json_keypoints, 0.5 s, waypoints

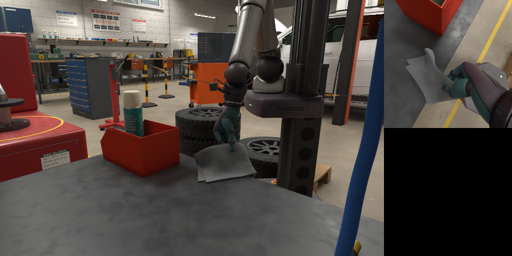R 283 378 62, -27 56 -78, 59 -54 -60, 0, tips 20 42 124, 22 57 127, 4 53 126, -12 48 122, -28 49 109. Camera 430 1182 346, -3 -97 -26, -100 3 0
{"arm": {"points": [316.2, 311.1, 155.6, 277.4, 383.8, 67.8, 289.1, 372.9, 55.8], "thumb": [20.2, 41.6, 124.1], "index": [22.2, 56.9, 126.7], "middle": [4.1, 52.6, 125.7], "ring": [-12.4, 47.8, 122.2], "little": [-27.6, 49.4, 109.3]}}

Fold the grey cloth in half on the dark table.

{"arm": {"points": [302.5, 283.1, 128.5, 275.0, 369.7, 49.5, 286.2, 359.2, 36.6], "thumb": [18.1, 61.7, 115.1], "index": [20.3, 41.0, 120.5], "middle": [4.3, 45.6, 122.2], "ring": [-12.2, 46.9, 121.8], "little": [-27.6, 49.3, 109.3]}}
